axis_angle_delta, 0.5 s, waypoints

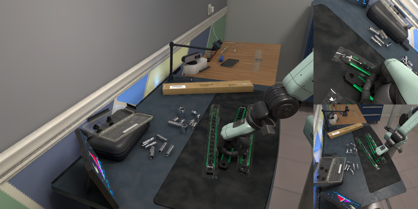R 151 -417 21, 0 0 -100, -20 -98 0, 0, tips 18 40 106, 20 49 106, 7 45 63, -10 43 56, -22 42 51. Camera 813 -528 561, -87 -16 -47, -15 99 -5

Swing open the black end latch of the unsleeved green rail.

position: -0.1 -1.5 -0.2; rotation: 0.00 0.00 -1.00 4.8; gripper: 0.9; thumb: 0.0 -1.1 0.2; index: -0.1 1.6 0.2; middle: -0.1 -0.1 1.1; ring: 0.0 -0.2 0.7; little: 0.1 -0.3 0.8
